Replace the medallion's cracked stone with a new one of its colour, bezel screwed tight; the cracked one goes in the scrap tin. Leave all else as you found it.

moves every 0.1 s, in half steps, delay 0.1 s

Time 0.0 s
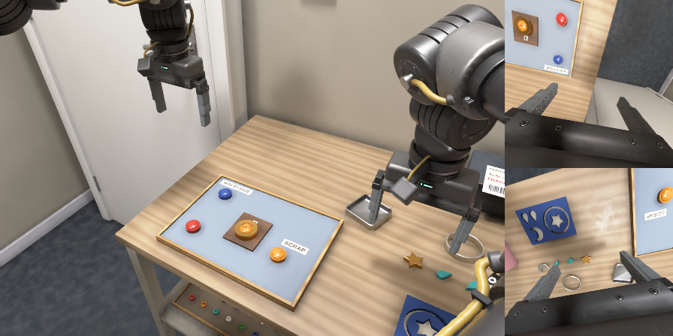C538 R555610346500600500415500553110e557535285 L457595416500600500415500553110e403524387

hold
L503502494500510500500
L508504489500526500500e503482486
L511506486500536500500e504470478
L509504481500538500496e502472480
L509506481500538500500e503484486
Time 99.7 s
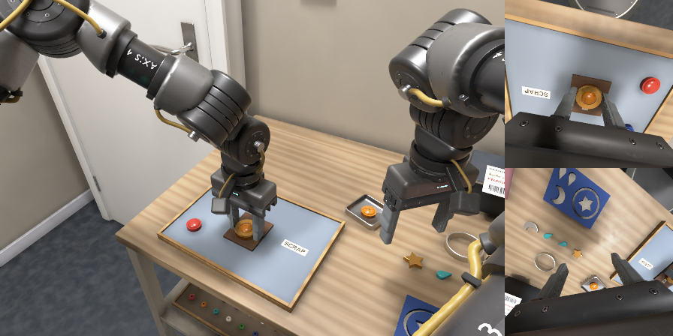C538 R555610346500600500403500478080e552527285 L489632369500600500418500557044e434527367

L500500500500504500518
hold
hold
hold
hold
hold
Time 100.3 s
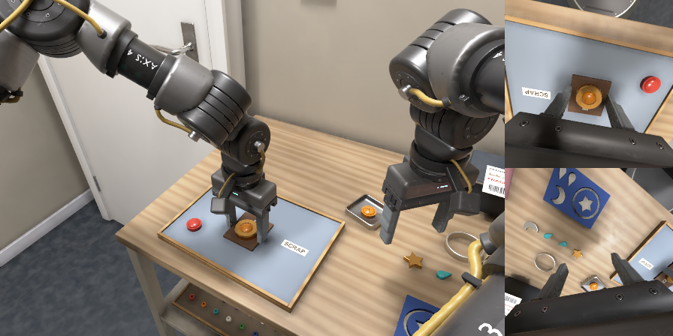C538 R555610346500600500403500478080e552527285 L489632369500600500419500559062e434527366

L498496500
L500492500500500500503
L500486500
L500482500500498500505
L500478500
L500476500500496500508
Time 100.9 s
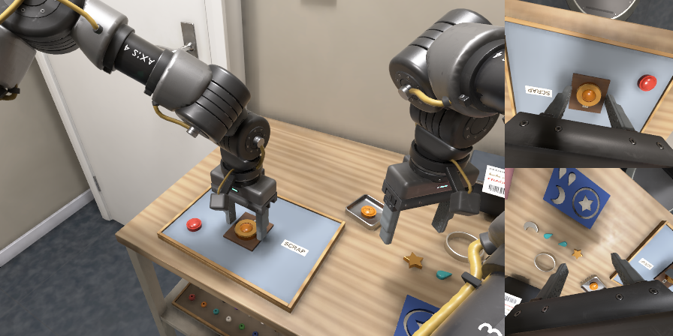C538 R555610346500600500403500478080e552527285 L489629369500600500419500559062e433525366

L500474500
L498474500500496500508
L495472505500494500500
L492472511500492500505
L487470518500490500500
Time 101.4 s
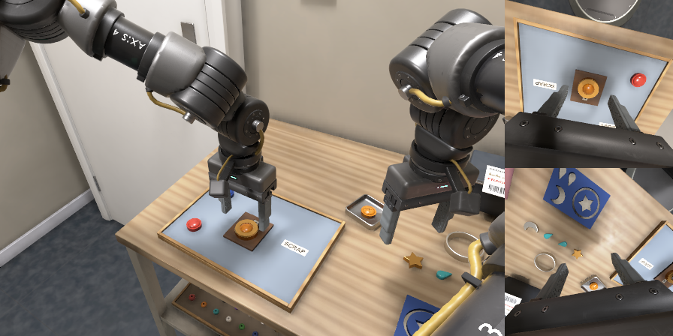C538 R555610346500600500403500478080e552527285 L488621370500600500416500555079e430520365

L479466527500486500507
L471464535500482500500
L466464541500480500507
L462464544500480500500
L459464545500478500506
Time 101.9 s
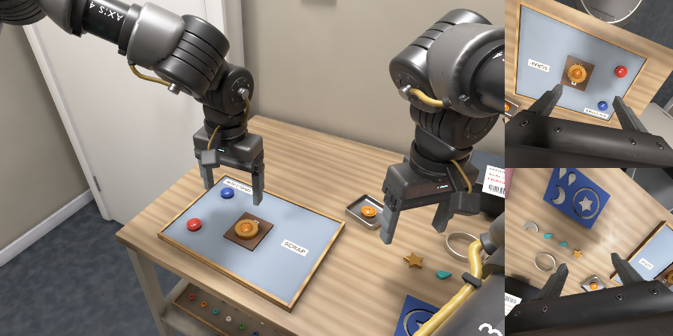C538 R555610346500600500403500478080e552527285 L483613377500600500410500543093e423516368

L459466547500478500500
L460466550500478500506
L463468546500480500500
L464472542500482500503
L467478535500484502500
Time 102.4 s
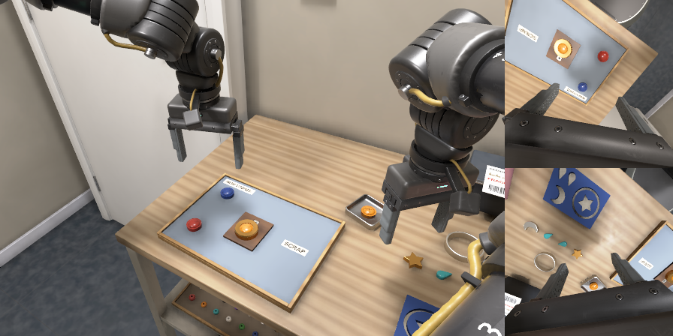C538 R555610346500600500403500478080e552527285 L472604390501600500403500524105e411511372

L472480530500486502500
L482484521500490500500
L490488512500494500500
L495494505
hold
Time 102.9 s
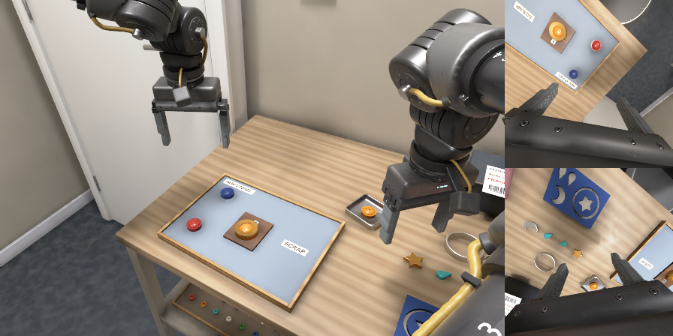C538 R555610346500600500403500478080e552527285 L466599397500600500401500513108e406509373

hold
hold
hold
hold
hold
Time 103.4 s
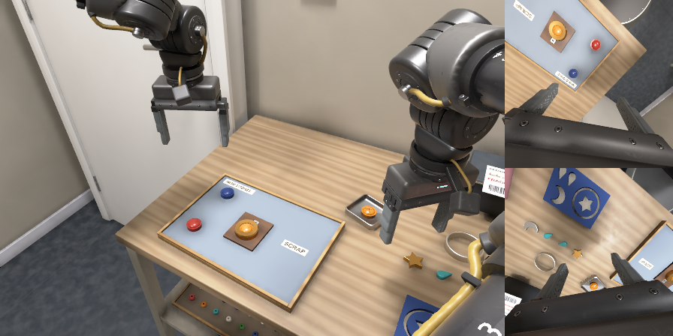C538 R555610346500600500403500478080e552527285 L465599397500600500401500513108e406509373

hold
hold
hold
hold
hold
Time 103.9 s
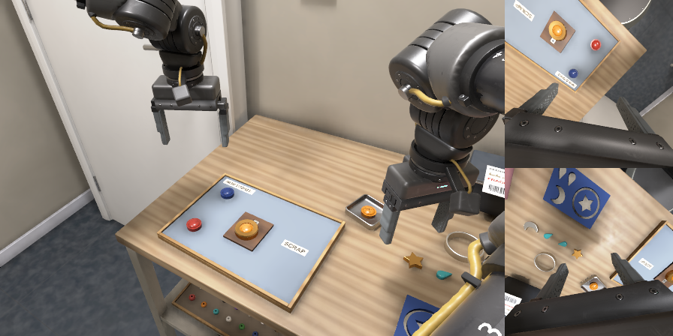C538 R555610346500600500403500478080e552527285 L466599397500600500401500513108e406509373

done
